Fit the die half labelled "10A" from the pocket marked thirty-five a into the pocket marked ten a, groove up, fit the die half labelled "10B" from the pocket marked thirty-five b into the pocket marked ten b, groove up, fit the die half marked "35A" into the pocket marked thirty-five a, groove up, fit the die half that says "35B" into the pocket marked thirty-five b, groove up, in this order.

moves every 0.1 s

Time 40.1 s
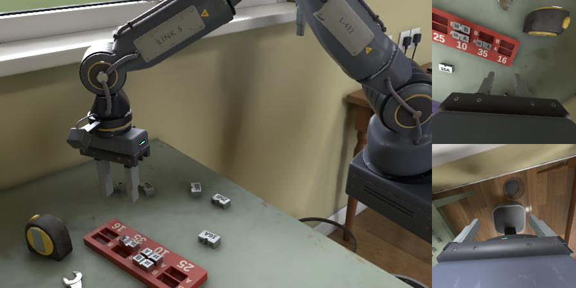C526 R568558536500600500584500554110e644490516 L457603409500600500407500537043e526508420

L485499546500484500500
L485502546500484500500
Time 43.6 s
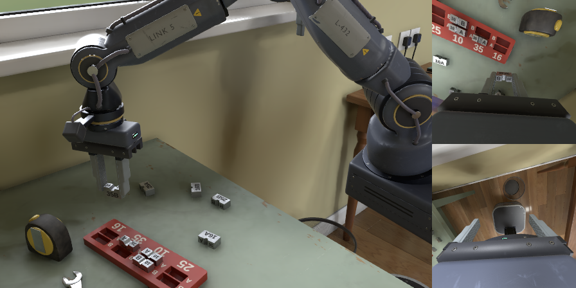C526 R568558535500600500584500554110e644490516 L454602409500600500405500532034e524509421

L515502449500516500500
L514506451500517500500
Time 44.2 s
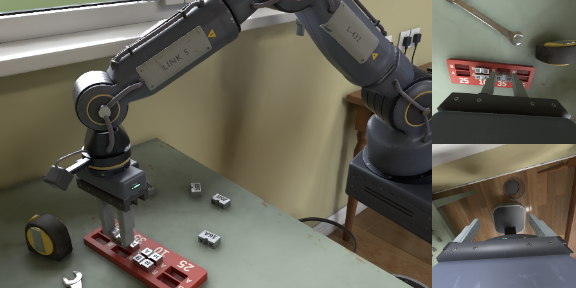C526 R568558536500600500584500554110e644490516 L461609384500600500421500561034e525512410

hold
L501499499
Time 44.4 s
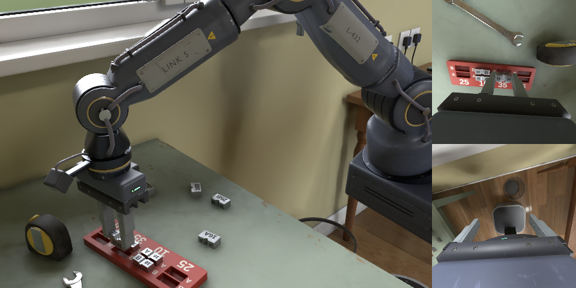C526 R568558536500600500584500554110e644490516 L461609384500600499421500561034e525512410

hold
hold
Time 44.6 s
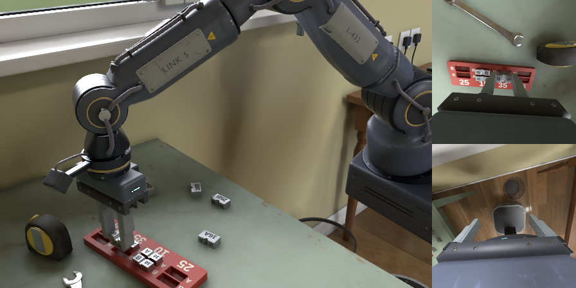C526 R568558535500600500584500554110e644490516 L461609384500600499421500561034e525512410

L501502500
L501505500500501500500
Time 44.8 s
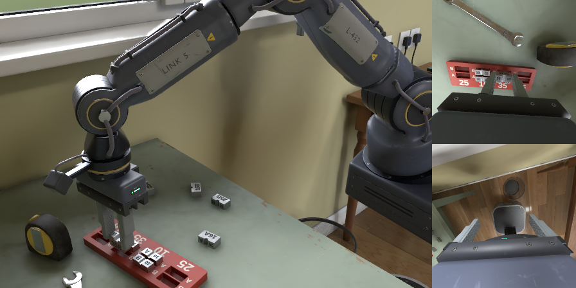C526 R568558535500600500584500554110e644490516 L461610384500600499421500561034e525513410

L501506500
L501504500
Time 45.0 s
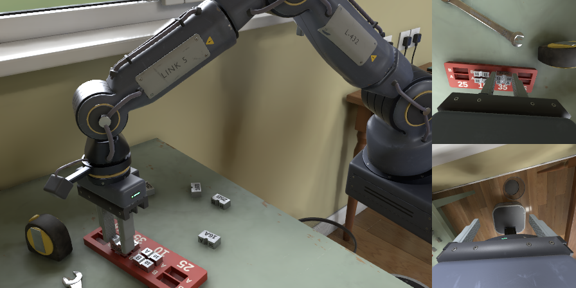C526 R568558535500600500584500554110e644490516 L461611384500600499421500562034e524513410

L501504500
L501504500
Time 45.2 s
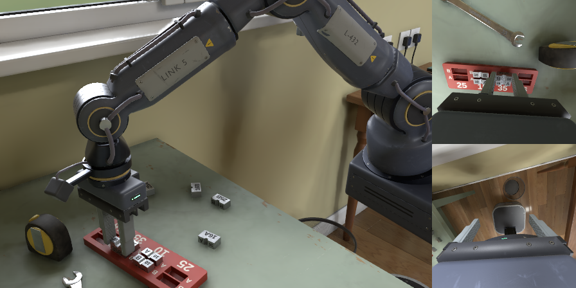C526 R568558536500600500584500554110e644490516 L461613384500600499421500562034e524514409

L502504500
L502504500
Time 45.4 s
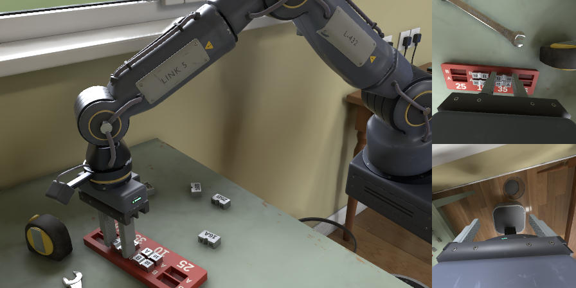C526 R568558536500600500584500554110e644490516 L461613384500600499421500562034e524514409

L501503500
L501502500
